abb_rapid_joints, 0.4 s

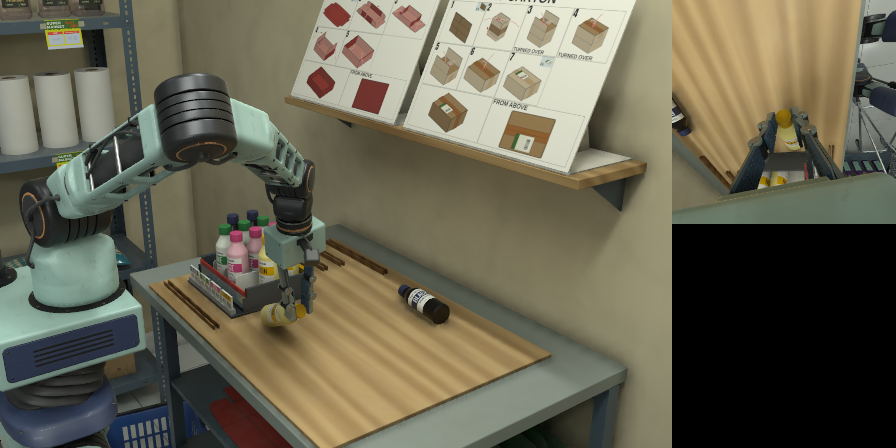R joints 78 59 76 130 111 -48 -53, 412 -55 105, 14 19 -97, -99 -6 -15, 26. Torso joints 436. Base. Camera -231 -1136 726, 53 78 -34, 83 -56 -1
MoveAbsJ [77.9,59.1,76.2,130.1,110.7,-47.6,-52.5], vmax, fine, tool0;
g_MoveTo 25.9;
Set_torso [436.3];
Set_base [0.0,0.0,0.0];

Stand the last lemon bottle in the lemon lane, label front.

MoveAbsJ [47.9,40.9,77.6,131.4,105.3,-63.8,-36.9], vmax, fine, tool0;
g_MoveTo 0.3;
Set_base [-0.1,0.0,0.0];
